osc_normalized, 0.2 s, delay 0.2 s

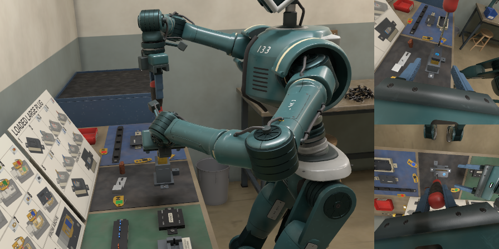R 411 -37 272, -2 -2 -100, -28 96 -1, 29. L 409 58 135, 1 -82 -57, -100 -1 0, 76. Base. Camera 451 1126 554, -10 -94 -31, -99 12 -4

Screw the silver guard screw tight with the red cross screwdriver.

[-0.003, -0.006, 0.001, 0.000, -0.001, -0.685, 1.00, 0.000, 0.000, 0.000, 0.000, 0.000, 0.000, -0.38, 0.000, 0.000, 0.000]
